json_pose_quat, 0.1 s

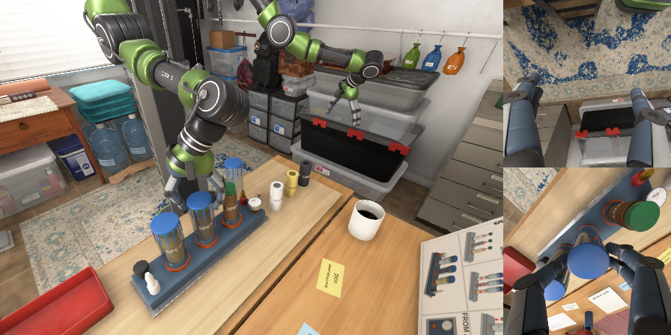R 638 -145 1017, 0 0 -100, 37 93 0, 51, tips 0 -34 146, 12 34 147, -12 34 147. L 442 594 970, 0 0 -100, -100 0 0, 126, tips 0 75 145, 12 -74 147, -12 -74 147. Base. Camera 1014 -248 1383, -68 44 -59, 55 84 -1
{"right": {"position": [0.638, -0.145, 1.017], "rotation": [0.001, 0.188, 0.982, -0.001], "gripper": 0.051, "thumb": [0.000, -0.034, 0.146], "index": [0.012, 0.034, 0.147], "middle": [-0.012, 0.034, 0.147]}, "left": {"position": [0.442, 0.594, 0.970], "rotation": [0.002, 0.707, -0.707, 0.000], "gripper": 0.126, "thumb": [0.000, 0.075, 0.145], "index": [0.012, -0.074, 0.147], "middle": [-0.012, -0.074, 0.147]}, "base": [0.000, 0.000, 0.000]}

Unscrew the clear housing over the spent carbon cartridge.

{"right": {"position": [0.639, -0.146, 1.017], "rotation": [0.001, -0.029, 1.000, -0.001], "gripper": 0.032, "thumb": [0.000, -0.005, 0.135], "index": [0.012, 0.010, 0.140], "middle": [-0.012, 0.011, 0.141]}, "left": {"position": [0.442, 0.593, 0.970]}}
